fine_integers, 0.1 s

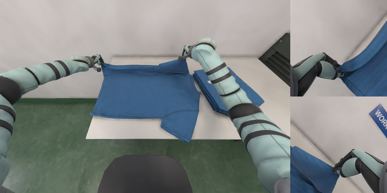R 691 -231 173, 35 -2 -94, 94 -4 35, 0, tips 11 36 104, 17 34 102, 3 43 106. L 746 301 90, 43 -6 -90, -89 12 -43, 0, tips 13 -36 105, 19 -43 106, 3 -38 105. Base. Head 0 45. Camera 162 0 517, 58 0 -82, 0 -100 0
69130,-23134,17286,20702,19774,3525,0,1077,3619,10390,1715,3381,10229,295,4251,10595,74602,30141,8985,-18481,21140,-4800,0,1294,-3608,10468,1883,-4337,10581,337,-3804,10542,0,0,0,-17,7838

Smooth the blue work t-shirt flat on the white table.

66927,-23014,16045,20650,19742,3554,59,1961,7583,7465,1295,1253,8641,495,2443,9492,73849,30150,8679,-18411,21050,-4988,0,2011,-7816,7429,1405,-1302,8675,494,-2277,9492,10,-4,0,-17,7819
